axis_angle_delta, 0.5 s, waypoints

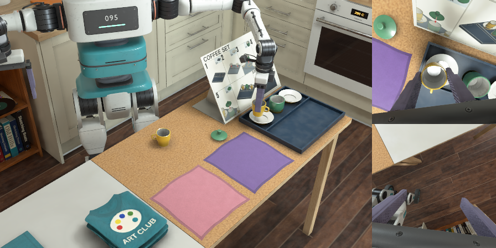R 353 -380 1074, 0 0 -100, 0 -100 0, 128. L 363 545 883, 0 0 -100, -86 52 0, 57. Base. Camera 1737 -157 1931, -77 22 -61, 27 96 1

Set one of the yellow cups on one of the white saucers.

right position: 0.0 0.0 0.0
left position: -0.9 2.3 0.0; rotation: -0.02 0.00 -1.00 11.4; gripper: 4.7
base: 0.0 0.0 0.0
